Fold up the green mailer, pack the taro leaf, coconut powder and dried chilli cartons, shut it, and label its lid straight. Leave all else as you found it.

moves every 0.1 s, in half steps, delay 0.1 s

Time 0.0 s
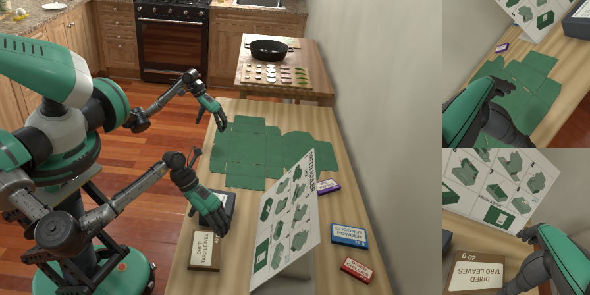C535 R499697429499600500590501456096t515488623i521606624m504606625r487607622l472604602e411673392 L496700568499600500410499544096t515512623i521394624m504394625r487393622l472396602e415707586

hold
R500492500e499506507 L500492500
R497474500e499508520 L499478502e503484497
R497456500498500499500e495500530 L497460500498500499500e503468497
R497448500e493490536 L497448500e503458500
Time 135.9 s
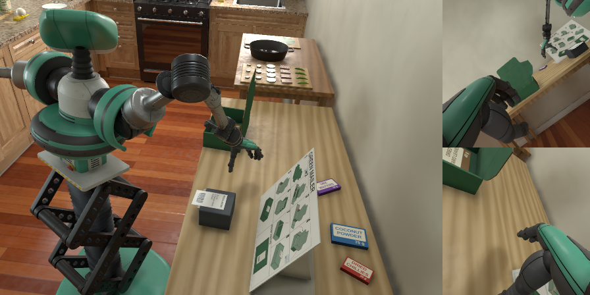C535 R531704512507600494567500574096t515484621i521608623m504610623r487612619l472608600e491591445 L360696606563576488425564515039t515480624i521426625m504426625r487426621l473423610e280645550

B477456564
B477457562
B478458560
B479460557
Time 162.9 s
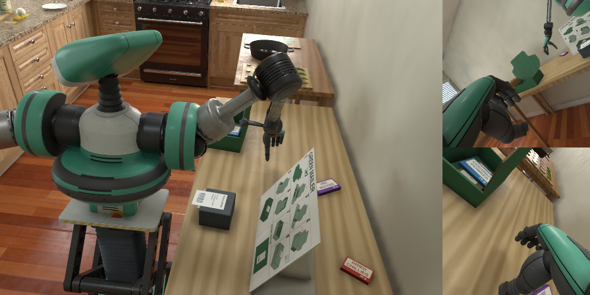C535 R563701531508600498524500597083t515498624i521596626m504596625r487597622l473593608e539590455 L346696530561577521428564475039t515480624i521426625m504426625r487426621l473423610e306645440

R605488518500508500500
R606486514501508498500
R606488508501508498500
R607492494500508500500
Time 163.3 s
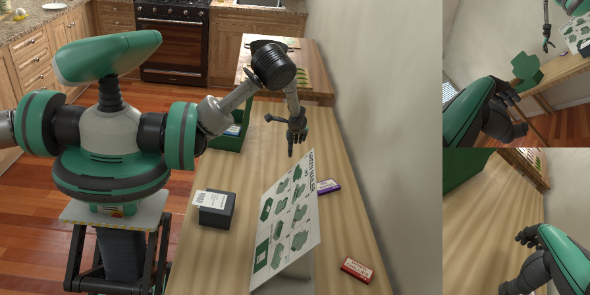C535 R583699534508600497529500596083t515498624i521596626m504596625r487597622l473593608e538589465 L346696530561577521428564475039t515480624i521426625m504426625r487426621l473423610e306645440

R606494483500510500500e520530522
R604498467501510498500e527534505
R598500455501510498500e527534499
R593502445501510498500
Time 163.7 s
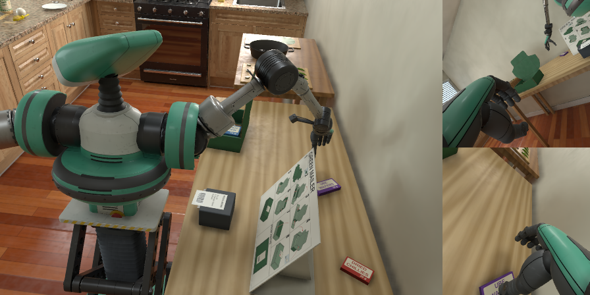C535 R608698528508600497536500593083t515498624i521596626m504596625r487597622l473593608e543597472 L346696530561577521428564475039t515480624i521426625m504426625r487426621l473423610e306645440

R587504437500510500500
R578506427500510500500
R565508417501508498500
R546510405501508498500
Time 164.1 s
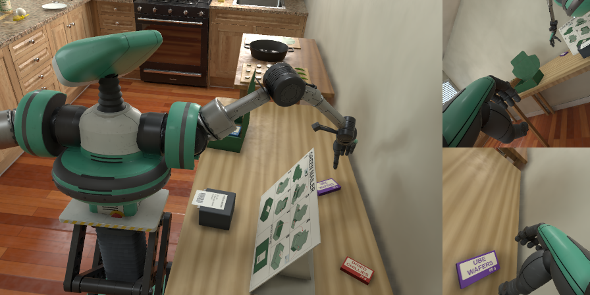C535 R624699512507600497542500591083t515498624i521596626m504596625r487597622l473593608e548604467 L346696530561577521428564475039t515480624i521426625m504426625r487426621l473423610e306645440

R528510398498508499500
R510512396498508499500
R497514395500506500500
R490516394500506500500
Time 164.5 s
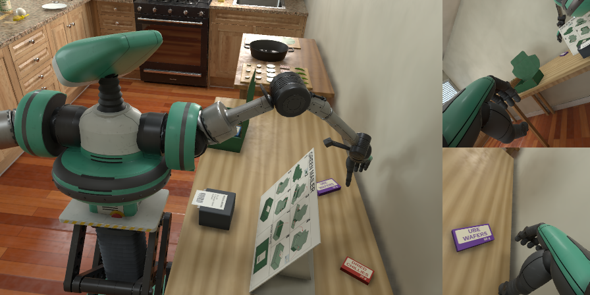C535 R628702490508600496547500588083t515498624i521596626m504596625r487597622l473593608e549604456 L346696530561577521428564475039t515480624i521426625m504426625r487426621l473423610e306645440

R488516393498506499500
R488514393497506500500e494494461
R488514393499506502500e494498466
R487516395500506500500e496502465
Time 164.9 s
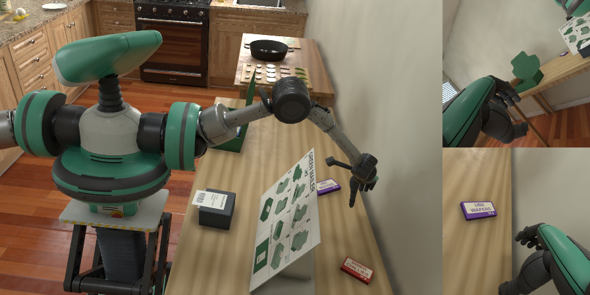C535 R625705467508600496551500586083t515498624i521596626m504596625r487597622l473593608e548603446 L346696530561577521428564475039t515480624i521426625m504426625r487426621l473423610e306645440

R487516395500504500500
R488516393499504502500
R488516393499506502500
R487516395499506502500
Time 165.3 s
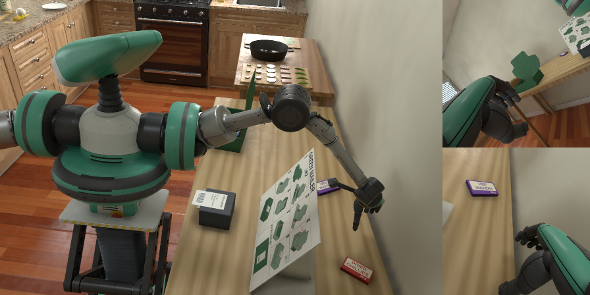C535 R622708446507600496554500584083t515498624i521596626m504596625r487597622l473593608e548605440 L346696530561577521428564475039t515480624i521426625m504426625r487426621l473423610e306645440

R488514393498506499500
R488516393498506499500
R489516402499506502500
R494508440
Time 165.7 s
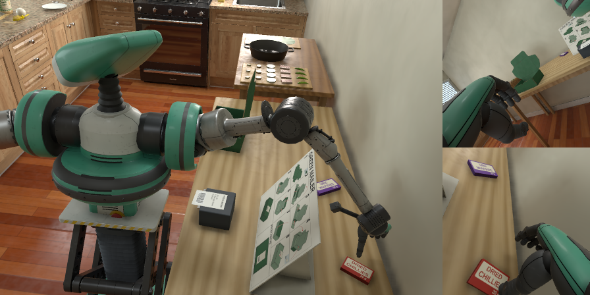C535 R619712421507600495558500582083t515498624i521596626m504596625r487597622l473593608e548611432 L346696529561577521428564475039t515480624i521426625m504426625r487426621l473423610e306645440

R498502480
R500500500498500499500
hold
hold
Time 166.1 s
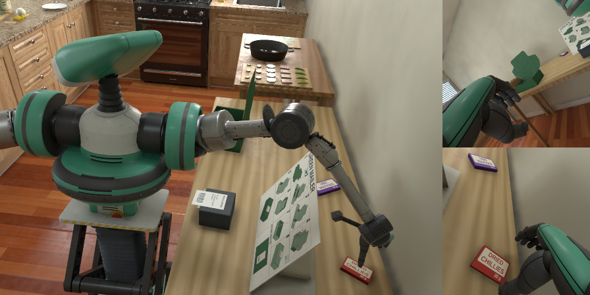C535 R619712419507600495558500581083t515498624i521596626m504596625r487597622l473593608e549612431 L346696530561577521428564475039t515480624i521426625m504426625r487426621l473423610e306645440

R502530501500502500500
R502564501500504500500
R502580501500504500500
R502576501
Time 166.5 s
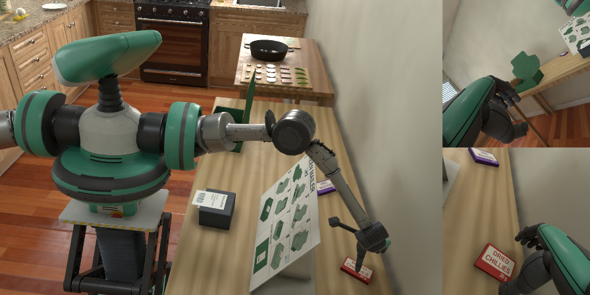C535 R619723419507600495560500580083t515498624i521596626m504596625r487597622l473593608e551619430 L346696530561577521428564475039t515480624i521426625m504426625r487426621l473423610e306645440

R500558503
R499538502
R498528499e510526513
R498526499e512528523
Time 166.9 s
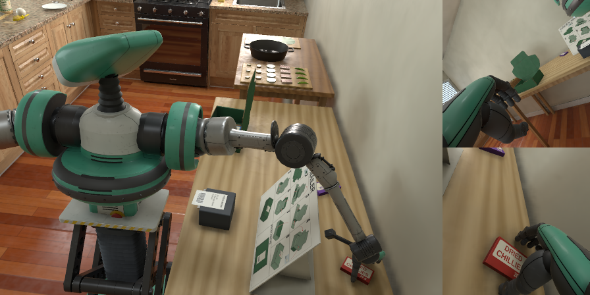C535 R619733419507600495560500580083t515498624i521596626m504596625r487597622l473593608e553626431 L346696530561577521428564475039t515480624i521426625m504426625r487426621l473423610e306645440

R501516498
hold
hold
Rm500499500
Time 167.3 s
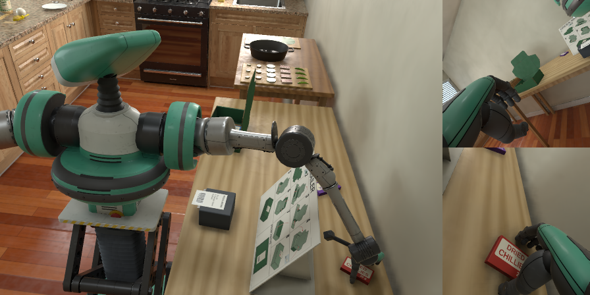C535 R619733419507600495560500580084t516497624i521596626m504596625r487597622l473593608e554629434 L346697530561576521428564475039t515480624i521426625m504426625r487426621l473423610e306645440

R500514500t499501500
R500504500i500499500
R499494502t498499500i499501500m500501500r500502500l499505498
Rt499498500m500502500
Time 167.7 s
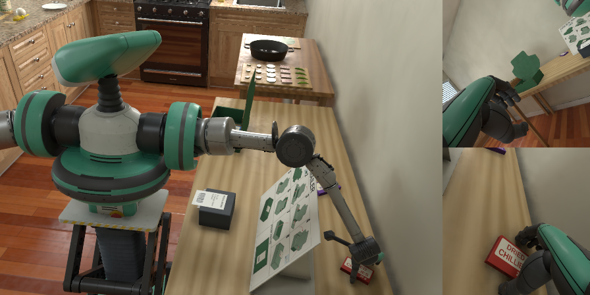C535 R619733419507600495560500580083t515498624i521596626m504596625r487597622l473594607e554628433 L346696530561577521428564475039t515480624i521426625m504426625r487426621l473423610e306645440

R500494500i500501500
hold
Rt501505500i500496500m500495500r500495500l500496502
R500500500
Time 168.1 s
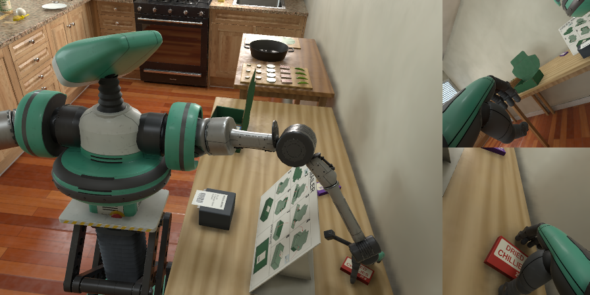C535 R619733419507600495560500580087t514496624i521597626m504598625r487598622l472598606e554628433 L346696530561577521428564475039t515480624i521426625m504426625r487426621l473423610e306645440

Rt500505500i500496500m500495500r500495500
Rt500505500i500496500m500495500r500495500l500496502
R500500500t500505500i500496500m500495500r500495500l500496502
Rt500505500i500496500m500495500r500495500l500496501
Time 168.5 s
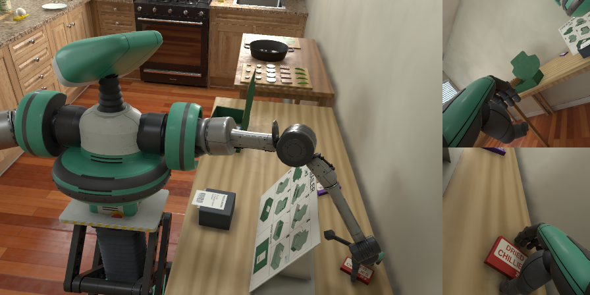C535 R619733419507600495560500580072t515504624i521591626m504590625r487590622l472592608e554628433 L346696530561577521428564475039t515480624i521426625m504426625r487426621l473423610e306645440

Rt500505500i500496500m500495500r500495500l500494501
Rt500505500i500496500m500495500r500495500l500496500
Rt500504500i500496500m500495500r500495500l500499499
Rt500504500i500496500m500495500r500495500l499502498
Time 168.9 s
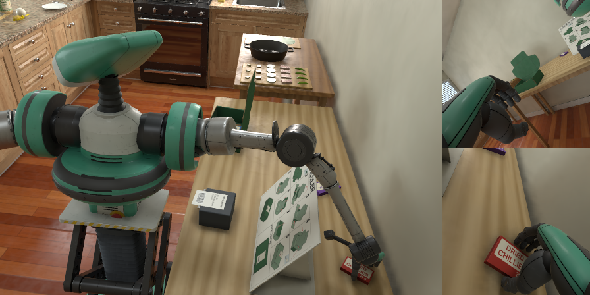C535 R619733419507600495560500580062t515509624i521587626m504585625r487585622l473583611e554628433 L346696530561577521428564475039t515480624i521426625m504426625r487426621l473423610e306645440

Rt500504500i500496500m500495500r500495500
Rt500504500i500496500m500495500r500495500
Rt500504500i500495500m500495500r500495500l500498499
Rt500499500i500495500m500500499r500495500l500494500
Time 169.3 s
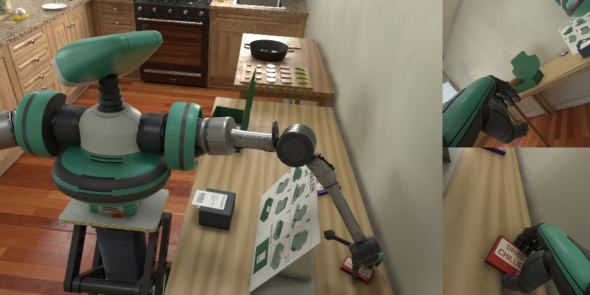C535 R619733419507600495560500580053t515512624i521581626m504579626r487579622l472584609e554628433 L346696530561577521428564475039t515480624i521426625m504426625r487426621l473423610e306645440

Ri500495500m500501500r500499500l500494500
Ri500495500r500501500l500494500
Rt500503500i500499500m500499500r500499500
Rt500511499i500497499m500497499
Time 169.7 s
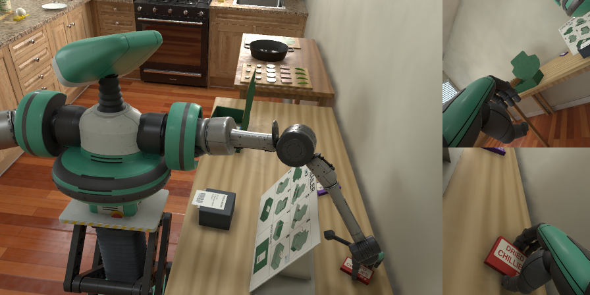C535 R619733419507600495560500580054t515510624i521577626m504580625r487578622l473577609e554628433 L346696530561577521428564475039t515480624i521426625m504426625r487426621l473423610e306645440

Rt501517498i500495499m500496499
Rt501517498i500492499m500496500r500498500
Rt501517498i500490499m500495500r500497499l500498500
Rt500516498m500494499
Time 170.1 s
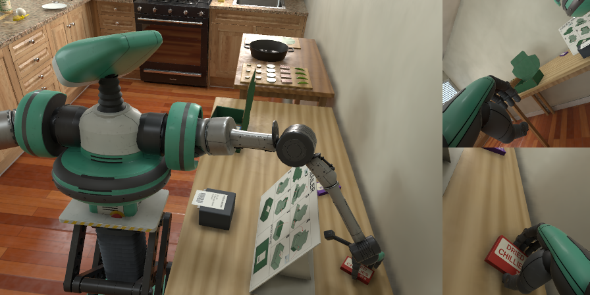C535 R619733419507600495560500580050t516513624i521578625m504578625r487577621l473575609e554628433 L346696530561577521428564475039t515480624i521426625m504426625r487426621l473423610e306645440

R500500500i500489499
Ri500490499
R500502500
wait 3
R500474500
R500444500
